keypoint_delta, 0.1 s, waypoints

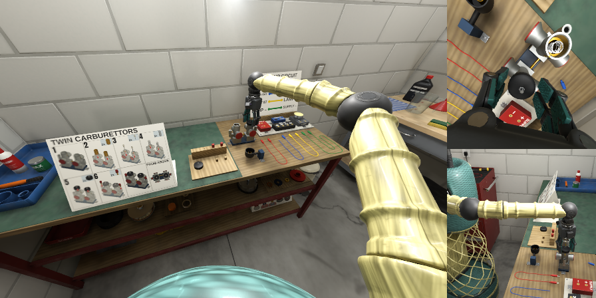R 167 447 821, 0 100 0, -64 0 77, 60. Camera 591, 0 63 78, 100 0 0

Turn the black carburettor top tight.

R500500500490500511509500488
